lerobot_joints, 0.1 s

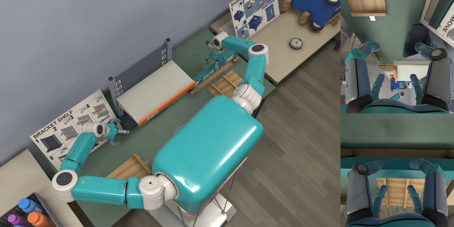R joints 31 72 -54 64 -90 62 -45, 401 -603 130, 1 4 -100, -77 -63 -3, 69, tips 0 -41 123, 41 0 123, 0 41 123, -41 0 123. L joints 73 58 -85 105 -75 48 91, 426 135 281, -5 -50 -87, 77 53 -35, 89, tips 0 51 123, 51 0 123, 0 -51 123, -51 0 123. Torso joints 562. Base. Camera -205 453 1788, 31 -34 -89, -73 -69 1
{"right_j1.pos": 30.6, "right_j2.pos": 71.8, "right_j3.pos": -53.9, "right_j4.pos": 64.0, "right_j5.pos": -90.1, "right_j6.pos": 62.4, "right_j7.pos": -45.3, "right_grip.pos": 54, "right_thumb_x.pos": 0.0, "right_thumb_y.pos": -41.0, "right_thumb_z.pos": 123.3, "right_index_x.pos": 40.5, "right_index_y.pos": 0.0, "right_index_z.pos": 123.0, "right_middle_x.pos": 0.0, "right_middle_y.pos": 41.0, "right_middle_z.pos": 123.5, "right_ring_x.pos": -40.6, "right_ring_y.pos": 0.0, "right_ring_z.pos": 123.4, "left_j1.pos": 73.5, "left_j2.pos": 57.7, "left_j3.pos": -85.3, "left_j4.pos": 105.2, "left_j5.pos": -75.0, "left_j6.pos": 48.0, "left_j7.pos": 90.7, "left_grip.pos": 70, "left_thumb_x.pos": 0.0, "left_thumb_y.pos": 51.4, "left_thumb_z.pos": 123.2, "left_index_x.pos": 51.4, "left_index_y.pos": 0.0, "left_index_z.pos": 123.3, "left_middle_x.pos": 0.0, "left_middle_y.pos": -50.8, "left_middle_z.pos": 123.4, "left_ring_x.pos": -51.1, "left_ring_y.pos": 0.0, "left_ring_z.pos": 123.3, "t1.pos": 562.0, "forward.pos": 0.0, "left.pos": 0.0, "turn_left.pos": 0.0}

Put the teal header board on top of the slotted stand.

{"right_j1.pos": 30.4, "right_j2.pos": 68.7, "right_j3.pos": -54.5, "right_j4.pos": 60.0, "right_j5.pos": -90.7, "right_j6.pos": 60.8, "right_j7.pos": -47.0, "right_grip.pos": 45, "right_thumb_x.pos": 0.0, "right_thumb_y.pos": -33.0, "right_thumb_z.pos": 123.3, "right_index_x.pos": 32.5, "right_index_y.pos": 0.0, "right_index_z.pos": 123.0, "right_middle_x.pos": 0.0, "right_middle_y.pos": 33.1, "right_middle_z.pos": 123.5, "right_ring_x.pos": -32.7, "right_ring_y.pos": 0.0, "right_ring_z.pos": 123.4, "left_j1.pos": 73.5, "left_j2.pos": 57.7, "left_j3.pos": -85.3, "left_j4.pos": 105.2, "left_j5.pos": -75.0, "left_j6.pos": 48.0, "left_j7.pos": 90.7, "left_grip.pos": 70, "left_thumb_x.pos": 0.0, "left_thumb_y.pos": 51.8, "left_thumb_z.pos": 123.2, "left_index_x.pos": 51.0, "left_index_y.pos": 0.0, "left_index_z.pos": 123.3, "left_middle_x.pos": 0.0, "left_middle_y.pos": -50.7, "left_middle_z.pos": 123.5, "left_ring_x.pos": -51.2, "left_ring_y.pos": 0.0, "left_ring_z.pos": 122.9, "t1.pos": 562.0, "forward.pos": 0.0, "left.pos": 0.0, "turn_left.pos": 0.0}
